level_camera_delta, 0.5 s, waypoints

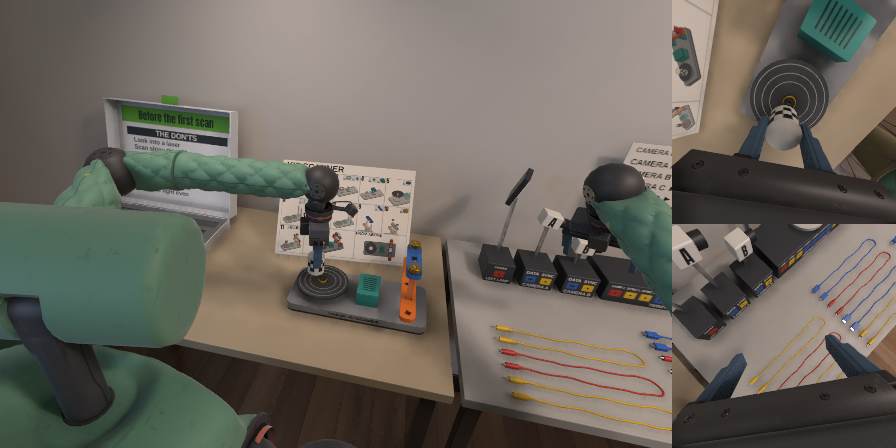R 596 425 646, 41 88 24, 71 -14 -69, 110. L -18 554 775, -1 100 0, 8 0 -100, 43. Base. Camera 679, 3 50 86, 100 -6 0

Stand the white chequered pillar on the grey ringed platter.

R500500500500500500500 L518514496500493500494 B500500500
